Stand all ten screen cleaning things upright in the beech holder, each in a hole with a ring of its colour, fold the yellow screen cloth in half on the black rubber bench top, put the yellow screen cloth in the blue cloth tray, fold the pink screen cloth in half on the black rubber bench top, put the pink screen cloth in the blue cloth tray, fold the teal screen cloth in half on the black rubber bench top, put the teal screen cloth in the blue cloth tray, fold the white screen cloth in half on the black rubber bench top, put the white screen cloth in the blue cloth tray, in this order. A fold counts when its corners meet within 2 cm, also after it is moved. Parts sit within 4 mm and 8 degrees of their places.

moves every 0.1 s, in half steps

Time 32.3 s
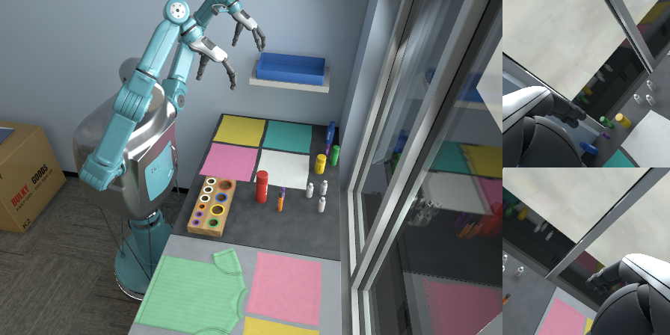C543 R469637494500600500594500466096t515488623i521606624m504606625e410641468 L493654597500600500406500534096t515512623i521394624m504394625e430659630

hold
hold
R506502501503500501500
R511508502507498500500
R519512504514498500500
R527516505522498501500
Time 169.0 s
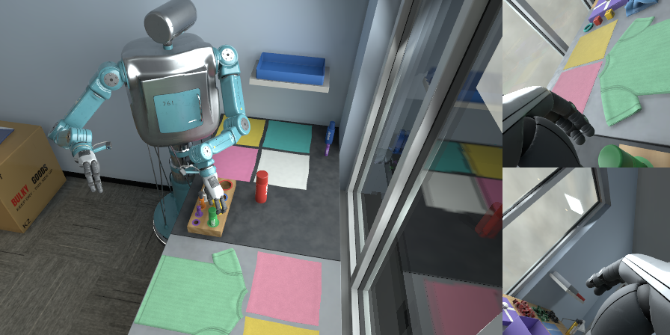C543 R377703440533567433530426440096t515488623i521606624m504606625e308722533 L464763475500600498439501579042t515482624i521425625m504424625e483728560

L578482500503492501500
L588492508503490501500
L591500516502490499500e553500521
L588506523500488500500e553502528
L586506524500488500500
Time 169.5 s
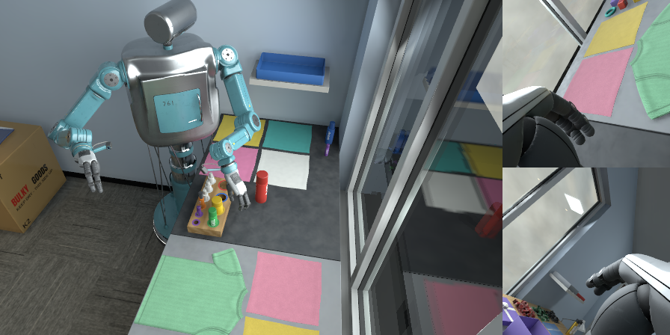C543 R377703440533567433530426440096t515488623i521606624m504606625e308722533 L487760478500600500432500573042t515482624i521425625m504424625e495727564

L582506524500490500500
L577504520500490500500
L566504518500490500500
L556504517502492499500
L546504513501494497500
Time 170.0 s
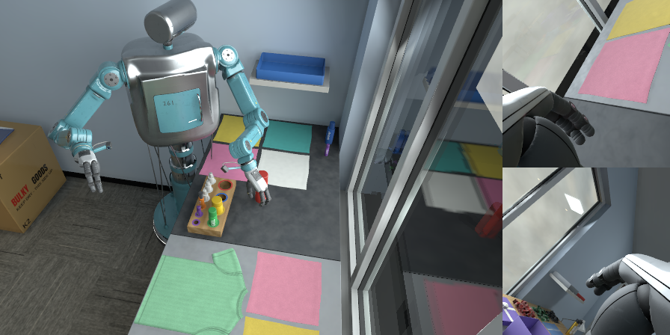C543 R377703440533567433530426440096t515488623i521606624m504606625e308722534 L506762484500600500426500567042t515482624i521425625m504424625e504728571

L535502511499496498500
L523502507
L514500503500498500500
hold
L502500499
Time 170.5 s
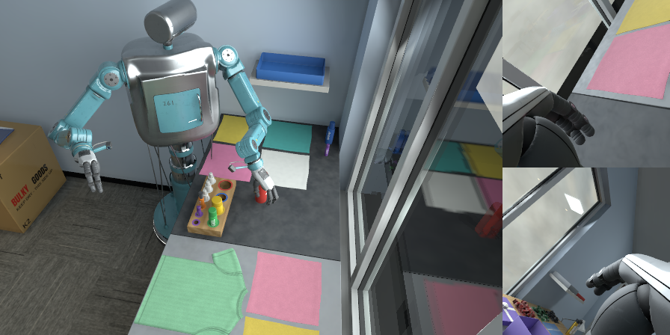C543 R377703441533567433530426440096t515488623i521606624m504606625e308722534 L511762486500600500424501565042t515482624i521425625m504424625e506728573

hold
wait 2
L503498501
L511494498498498501500
L523486495496496500500
L535476495493494500500e501502502
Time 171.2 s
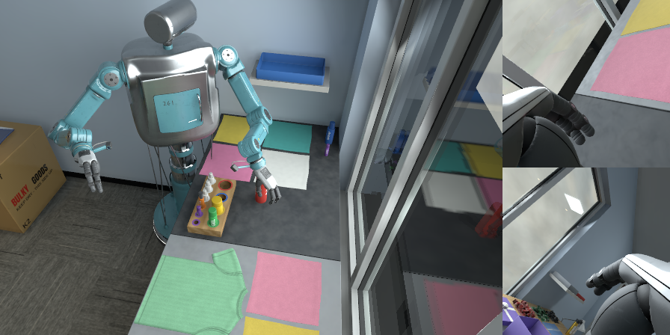C543 R377703440533567433530426440096t515488623i521606624m504606625e308722534 L515760485500600497423502564042t515482624i521425625m504424625e507727573

L548470493491490501500e498506504
L562466496489488502500e498506504
L577462501487484501500e500504507
L591458509486482500500e500504507
L602458519486480497500e500506507
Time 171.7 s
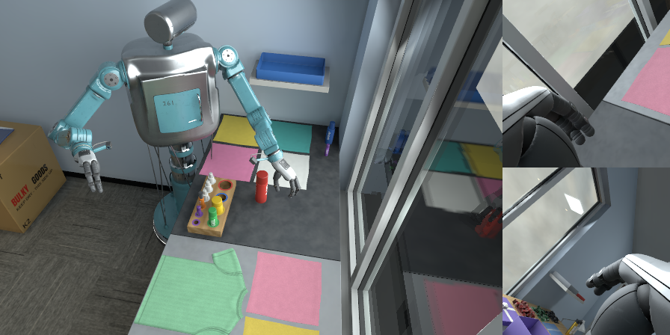C543 R377703441533567433530426440096t515488623i521606624m504606625e308722533 L534750486500599486415508552042t515482624i521425625m504424625e507728574

L613464533487476499500e499508510
L623468548489472498500e500508512
L631474564491470496500e500508512
L633486584493468497500e499510513
L632498601494468499500e498510515
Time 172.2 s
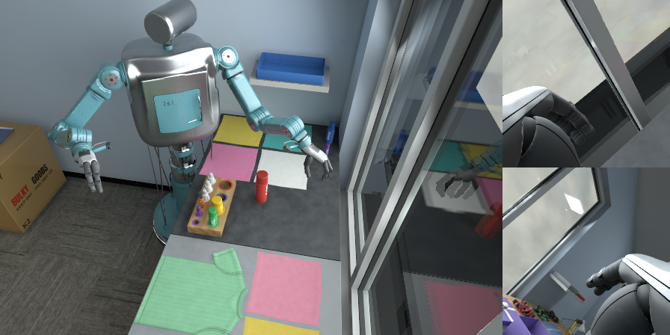C543 R377703440533567433530426440096t515488623i521606624m504606625e308722533 L567744503506597479405512528042t515482624i521425625m504424625e507731577

L627508618497466499500e496512517
L618518634502464499500e496512517
L604530645506464501500e496512517
L589538652507464503500e496512517
L573548657509466504500e495514518
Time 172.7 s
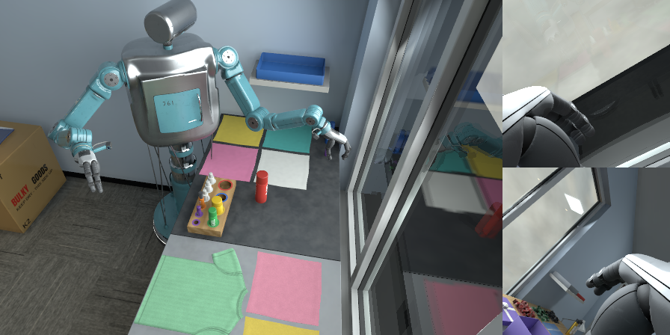C543 R377703440533567433530426440096t515488623i521606624m504606625e308722533 L594750541510598483401510497042t515482624i521425625m504424625e506733582

L556552656510468505500e495512518
L540554652511470507500e495512518
L523554644513472509500e494510516
L510552631513476509500e494510513
L502548615511478510500e493508511
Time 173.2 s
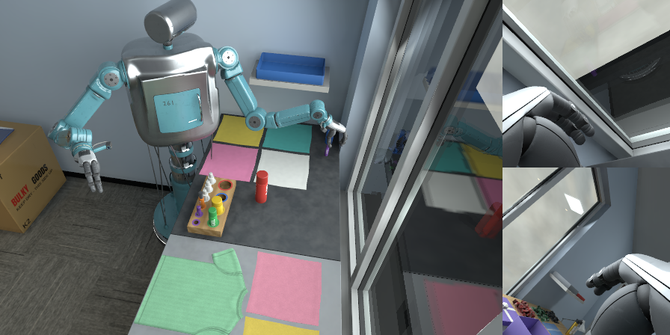C543 R377703441533567433530426440096t515488623i521606624m504606625e308722533 L600764579505600494404504474042t515482624i521425625m504424625e505736586

L497542599510482508500e495508510
L494532580509486506500e496506509
L492524559506490506500e497504507
L494516539505492504500e498502504
L496510519e498502501
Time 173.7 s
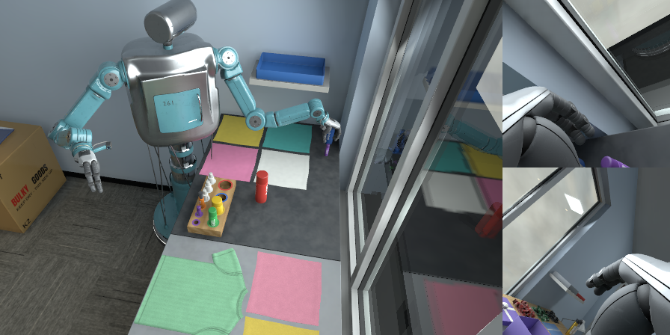C543 R377703441533567433530426440096t515488623i521606624m504606625e308722533 L598771595500600499407500464042t515482624i521425625m504424625e504738588

L499504506
hold
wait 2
L500502500t500496500i500502500m500502500
L500506500t500497500i500501500m500500501
L500514500t500492499i500504500m500502500
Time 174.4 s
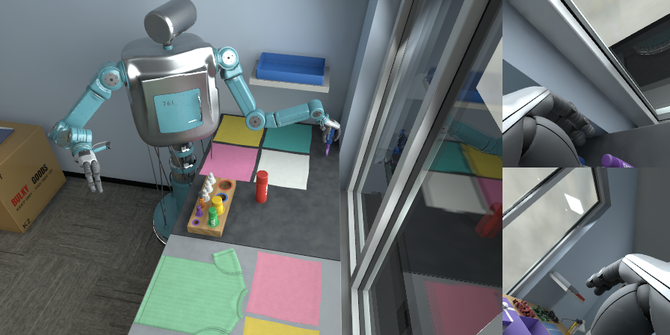C543 R377703440533567433530426440096t515488623i521606624m504606625e308722533 L598773596500600500407500464039t515479624i521426625m504425625e503738589

L499522498t500498500m500503500
L499530498t500495499i500503499m500502499
L499534498t500501500i500501500m500502500
L499536498t500498500i500502500
L500536500t500494499i500504500m500502500
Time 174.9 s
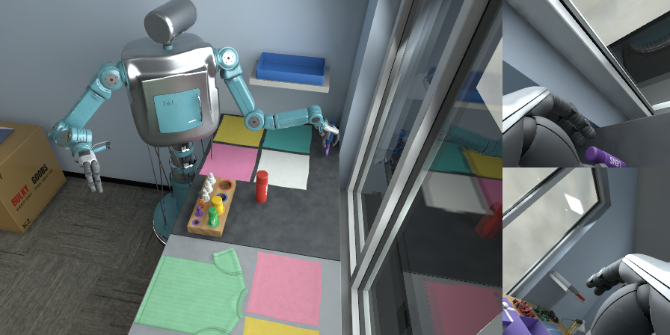C543 R377703440533567433530426440096t515488623i521606624m504606625e308722533 L597781596500600500407500464032t515476624i521430625m504428625e502739590

L500532500t500502500i500499500m500501500
L500526500i500498500
L500516500t500505501
L499510498
L500504500
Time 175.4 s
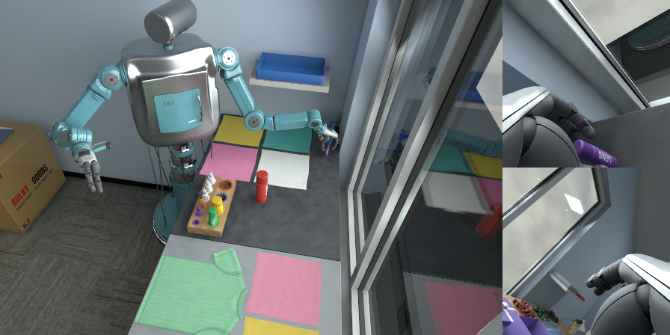C543 R377703440533567433530426440096t515488623i521606624m504606625e308722533 L597786595500600500407500464034t515478624i521429625m504429625e502740591

L500502500
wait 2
Lt500494500i500504500m500505500
hold
Li500504500
Lt500496500i500504500m500505500
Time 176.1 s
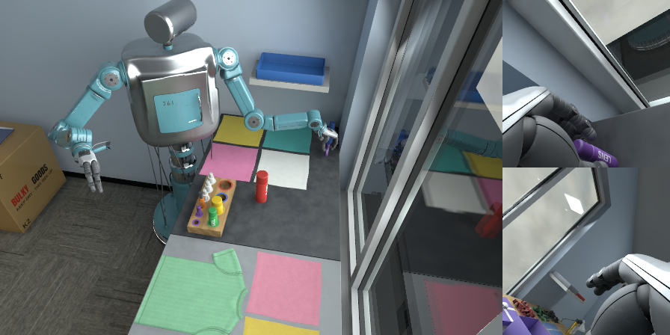C543 R377703440533567433530426440096t515488623i521606624m504606625e308722533 L597786596500600500407500464026t515473624i521432625m504433625e502740591

Lt500496500i500504500m500505500
Lt500496500i500504500
Lt500496500i500504500m500505500
Lt500496500i500504500m500505500
Lt500496500i500504500m500505500
